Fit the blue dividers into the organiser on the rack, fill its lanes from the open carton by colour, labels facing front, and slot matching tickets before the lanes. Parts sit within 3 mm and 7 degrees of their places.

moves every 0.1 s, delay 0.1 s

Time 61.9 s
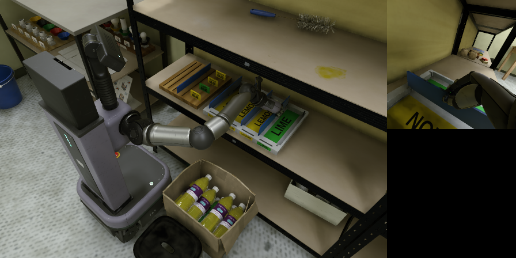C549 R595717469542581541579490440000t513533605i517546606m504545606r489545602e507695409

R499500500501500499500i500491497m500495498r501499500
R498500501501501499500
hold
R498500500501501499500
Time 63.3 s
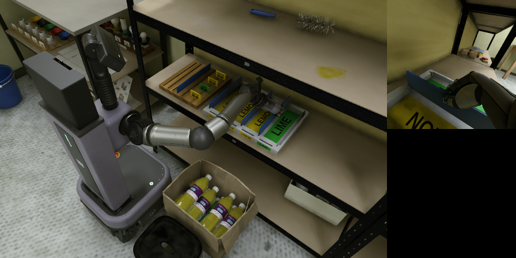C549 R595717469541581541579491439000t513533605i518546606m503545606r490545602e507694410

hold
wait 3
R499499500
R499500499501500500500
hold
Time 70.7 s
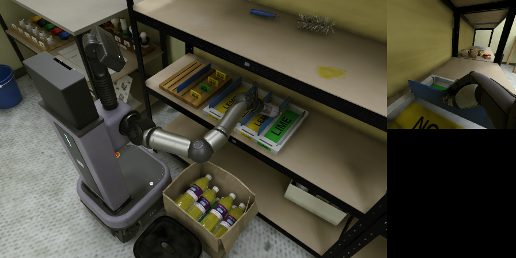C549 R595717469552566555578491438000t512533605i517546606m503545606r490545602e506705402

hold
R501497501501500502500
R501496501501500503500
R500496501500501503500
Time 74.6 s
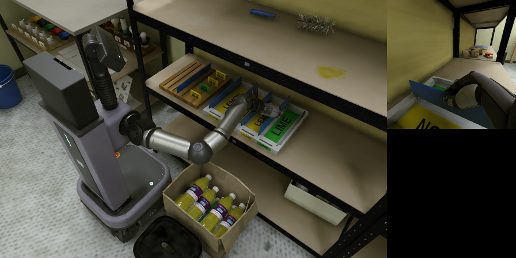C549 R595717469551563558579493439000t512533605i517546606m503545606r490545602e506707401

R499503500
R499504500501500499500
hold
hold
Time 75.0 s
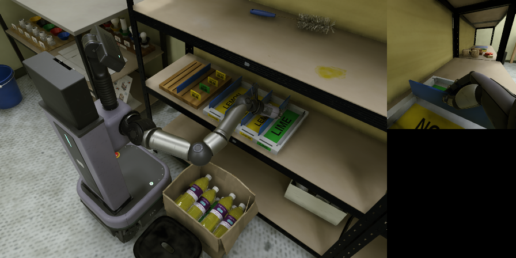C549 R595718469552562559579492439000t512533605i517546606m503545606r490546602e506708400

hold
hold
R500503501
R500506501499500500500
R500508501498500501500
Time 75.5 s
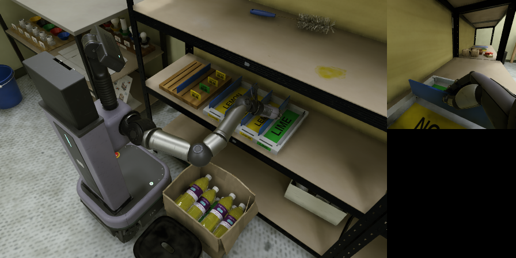C549 R595719468552561559579492439000t512533605i517546606m503545606r490546602e506709400

R500509502t502509497i500493497
R500507502t501503499i500498499m500499499
R500504501499500501500t500499500i500501500m500501500r500501500
Rt500498500i500502500m500502500r500503500
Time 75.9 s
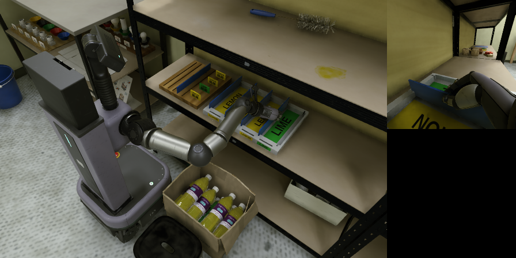C549 R595721469552563558579492439001t513532605i517546606m503545606r490545602e506709400

Rt500497500i500503500m500504500r500504500
Rt500496500i500504500m500505500r500505500
Rt500494500i500506500m500507500r500506500
hold
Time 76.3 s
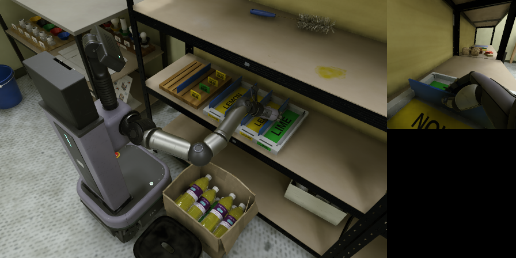C549 R595722469551563558579492439009t513528605i517550606m503550606r490550602e506708400

Rt500497500r499503500
hold
R499497500
R497485499
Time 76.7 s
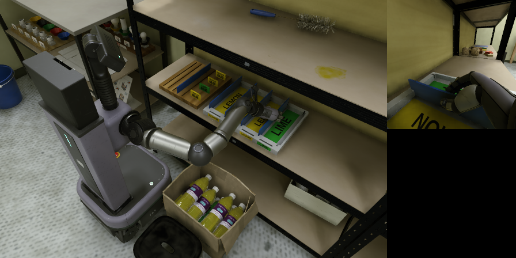C549 R595722469551563558579492439017t513525605i517554606m503554606r489554602e506708400

R493473500t500501500i500499500m500498500r500499500
R481468508
R468472519499501501500
R455481530498501502500m500500499e502488507
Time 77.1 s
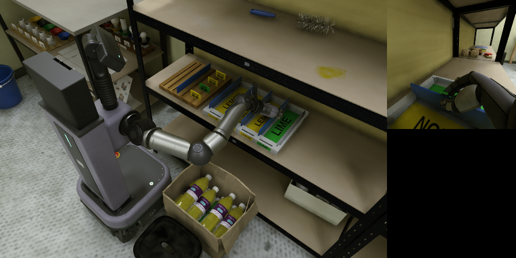C549 R592714470551563558579493439015t513525605i517553606m503553606r489554602e506706401

R446490539498501503500
R440495543498501504500
R440498544498501504500r500499500
R439499544498501504500
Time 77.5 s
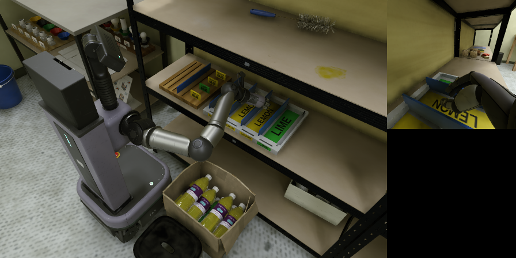C549 R575711481550566556578494438015t513526605i517553606m503553605r489553602e507700404

R439500544498501504500
R439500544498501504500
R439499544498500504500
R440499544498500504500
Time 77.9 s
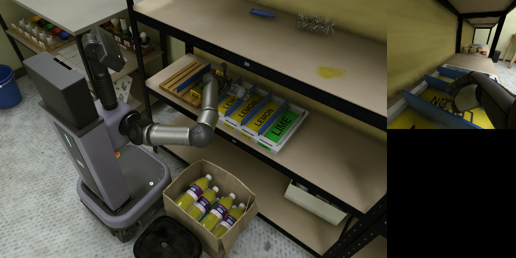C549 R556711496548569554577496437015t513526605i517553606m503553605r489553602e507689414

R440499544498500503500
R439500545498501503500e492469551
R439499545498501503500
R439500545498501504500
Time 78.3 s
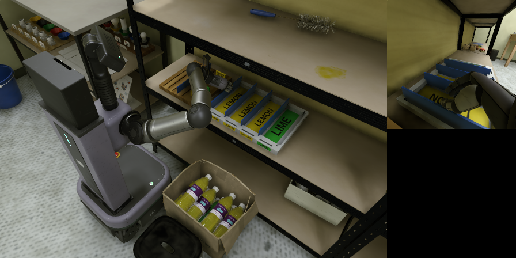C549 R539711508546571553577497437015t513526605i517553606m503553605r489553602e505680425

R439499544498501504500
R439500544498500504500
R439501544498500504500e470477557
R441507544498500503500e467482557
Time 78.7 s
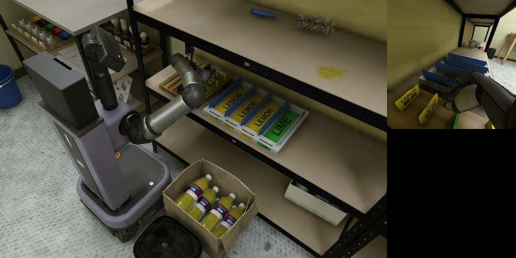C549 R518711524544575550576499435015t513526605i517553606m503553605r489553602e498670448

R445512542
R461513530499500501500
R478508517
hold
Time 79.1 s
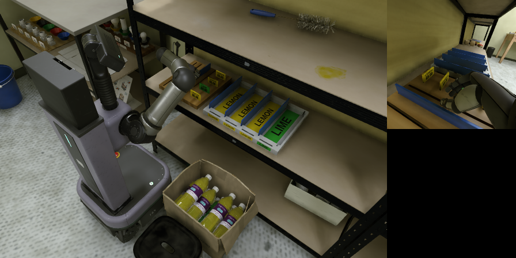C549 R502715536542577549576499435015t513526605i517553606m503553605r489553602e490667463

hold
hold
hold
R501505501
R502511503
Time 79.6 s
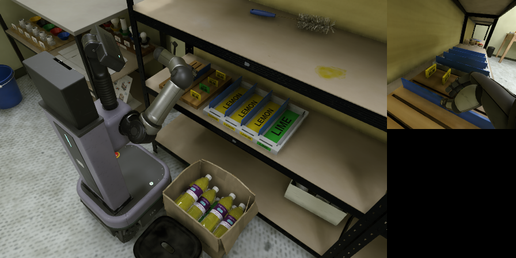C549 R501715537542577549576499435015t513526605i517553606m503553605r489553602e489668463

R503516504
R503517504
R502512502
R501507501500500501500
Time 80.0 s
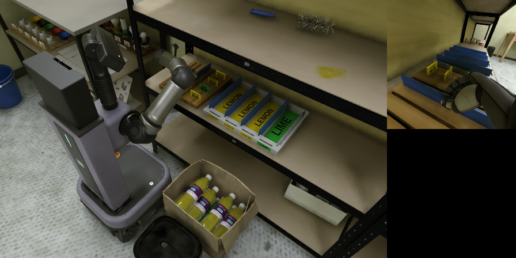C549 R501719538542577549576499435015t513526605i517553606m503553605r489553602e490669465

hold
Rt500505500i500495500m500496500r500496500
Rt500506500i500494500
Rt500506500i500494500m500495500r500495500
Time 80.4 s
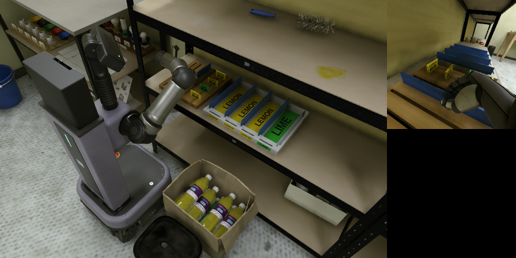C549 R502721538541577549576500435011t513528605i517551606m503551605r489551602e491670465

Rt500506500i500493500m500495500r500495500
Rt500506499i500494499m500495500r500495500
Rt500501499i500498499m500495500r500495500
Rt500505499i500496499m500500499r500499500
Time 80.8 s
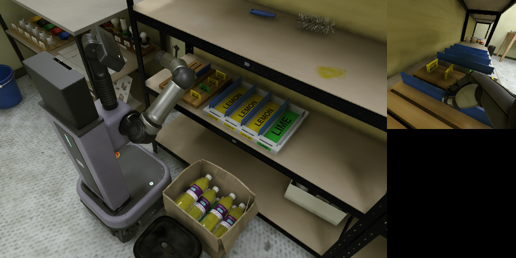C549 R502721538541577549576500435002t513532605i517546606m503547605r489546602e491670465

Rt501510497i500494498m500500499r501498499
Rt501512497m500500499
Ri500493498m500498500
R499497500t501510497m500498499
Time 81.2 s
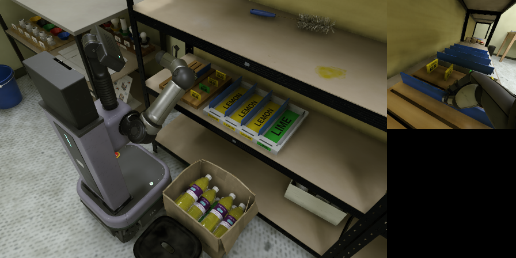C549 R502721538541577549576500435001t513532605i518545606m503547605r490546602e491670465

R499485500r500498499
R500471500
R500460500
R503458497e487482486
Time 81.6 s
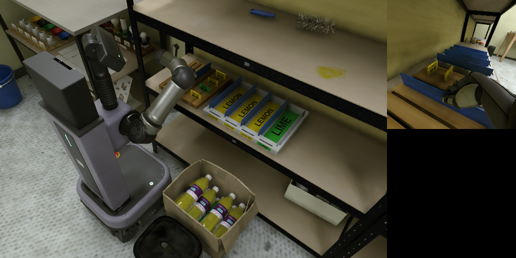C549 R502716538541577549576500435001t513532605i519545606m503546605r490546602e489668463

R516464487e494484476
R530473475
R544483464
R551491458
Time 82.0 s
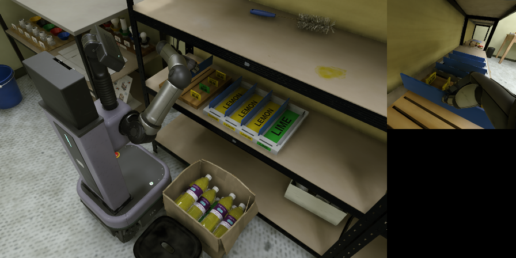C549 R508705534541577549576500435001t513532605i519545606m503546605r490546602e490664454

R555497455
R555499454e527519448
R556500454e526524448
R556500454
